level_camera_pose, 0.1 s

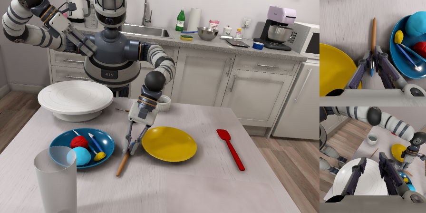R -232 239 832, 73 65 19, 42 -22 -88, 34. L -35 474 583, -24 87 -43, -97 -22 12, 10. Camera 1297, 6 47 88, 99 -13 0
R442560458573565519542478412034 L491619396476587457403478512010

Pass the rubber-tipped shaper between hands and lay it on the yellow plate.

L492618396476587457403479512007
